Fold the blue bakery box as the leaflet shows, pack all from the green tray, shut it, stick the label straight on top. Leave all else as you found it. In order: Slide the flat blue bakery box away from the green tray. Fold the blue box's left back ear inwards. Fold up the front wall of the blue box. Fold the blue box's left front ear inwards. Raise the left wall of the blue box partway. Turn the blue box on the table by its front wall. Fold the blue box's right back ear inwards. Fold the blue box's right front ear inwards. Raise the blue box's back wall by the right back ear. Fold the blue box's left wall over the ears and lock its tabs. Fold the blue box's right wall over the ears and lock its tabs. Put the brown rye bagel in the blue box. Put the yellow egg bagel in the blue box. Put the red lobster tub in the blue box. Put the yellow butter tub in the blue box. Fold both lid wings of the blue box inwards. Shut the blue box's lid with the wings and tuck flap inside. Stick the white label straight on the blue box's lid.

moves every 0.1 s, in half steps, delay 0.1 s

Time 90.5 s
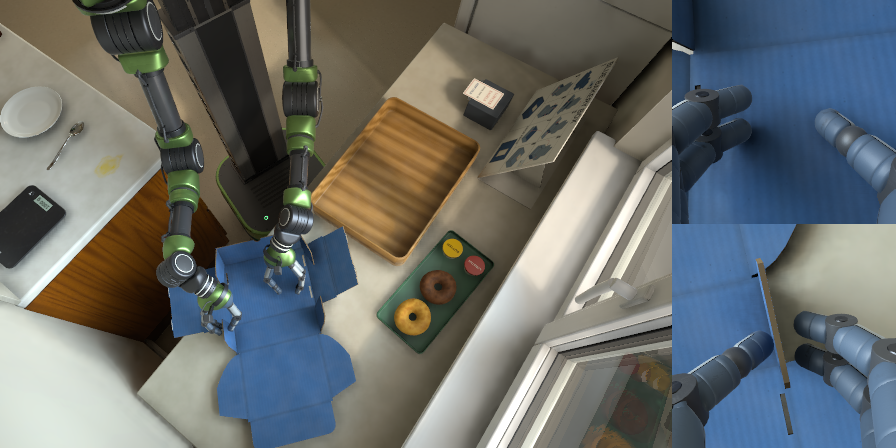C568 R412813298505584446401500490011t500486646i512514646m488513647e381775411 L453824328514576436401512492039t500529646i512472646m488472646e466760449

Rt500505500i500495500m500495500
Rt500505500m500494500
Rt500501500i500495500m500499500
Ri500495500
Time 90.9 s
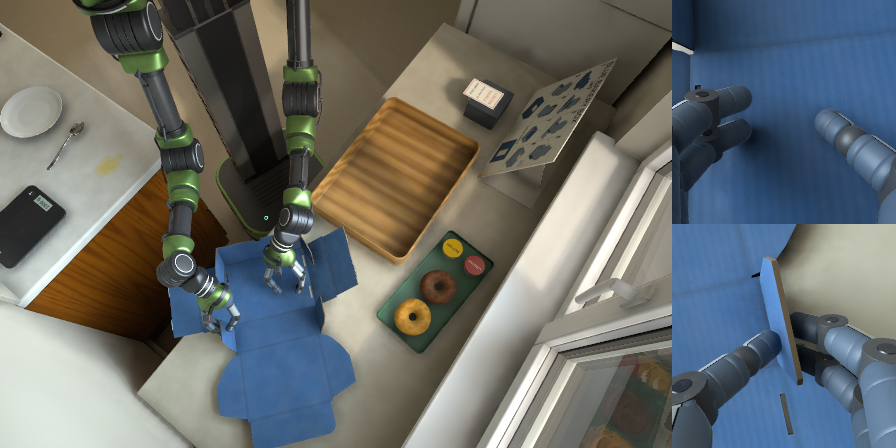C568 R412813298505584446401500490001t500491646i512509647m488508648e381775411 L453824328514576436401512492039t500529646i512472646m488472646e466760449

Rt500505498i500498499m500494498
Rt500514493i500493496m500488495
Rt500521489i500488493m500483492 Lt500510501
Rt500522488i500486493m500482491
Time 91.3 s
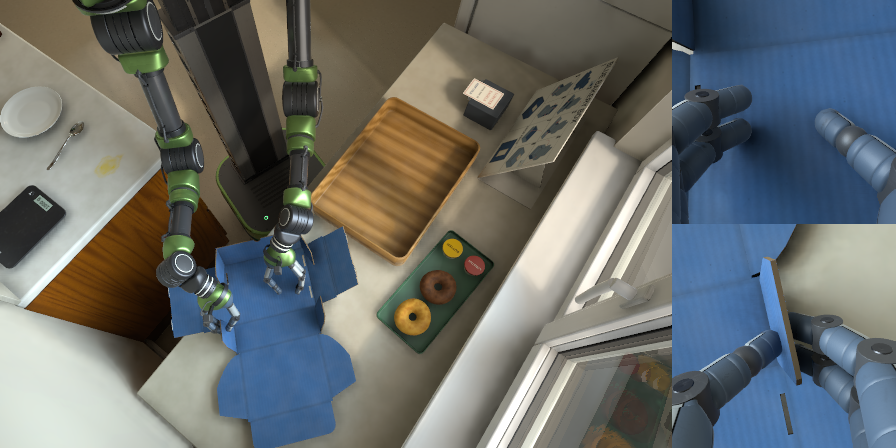C568 R412813298505584446401500490000t500492645i512507646m488507647e381775411 L453824328514576436401512492039t500529646i512472646m488472646e466760449

hold
Rt500520489
Lt500509502m500500501
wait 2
R508498521500506500500
R514500540500512500500
R514504560502514500500
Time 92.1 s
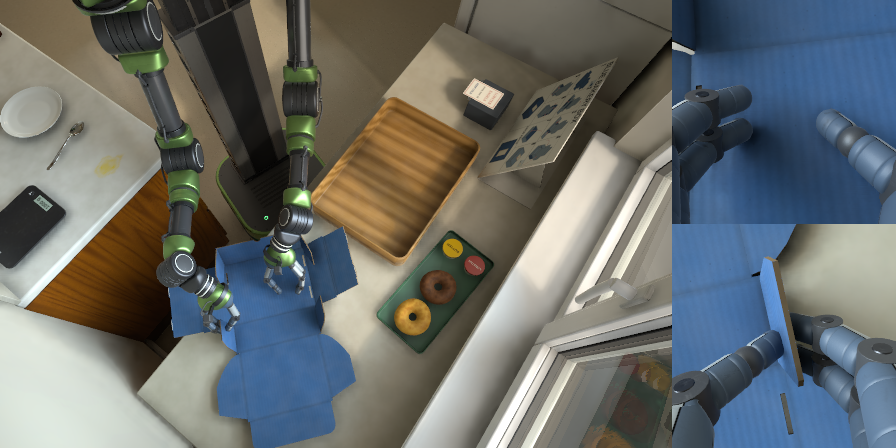C568 R412813298505584446400500490000t500493645i512507646m488507647e381775412 L453824328515576436401512492040t500529645i512472646m488473647e466760449

R507514569504514500500m500480490 L501512506t500512502i500497500m500496500
R501526570504516498500 L501478506t500513502m500495500
R497534566504516498500t500519490m500478488 L507438511502500498500t500513502
R497530550 L524402525492502499500t500511501m500498500
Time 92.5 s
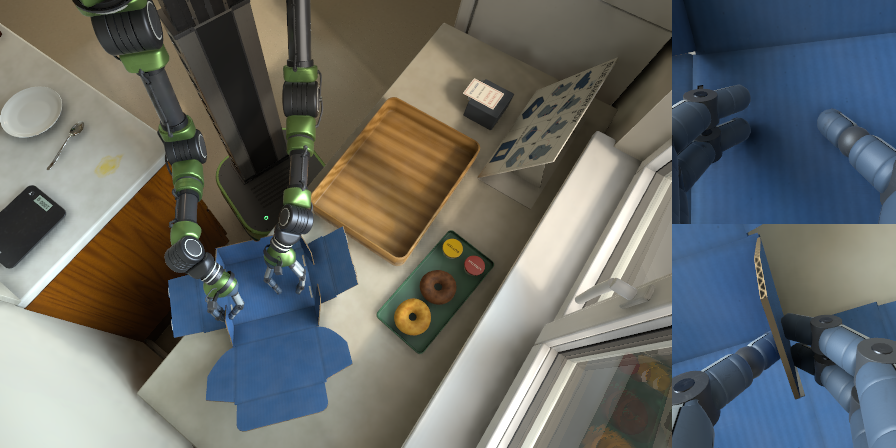C568 R414813307501584446400500498000t500494644i512506645m488509648e381778422 L454824328515576437401513492045t500533646i512470646m488470647e466761449

R497522532504508500500 L546384539482504500500t500496499
L565388553476506502500t500492498m500501500
Rt500518491i500488495m500476487 L577396558472508501500t500500499i500501500m500502500
L591412557470508501500t500491498i500508499m500509499
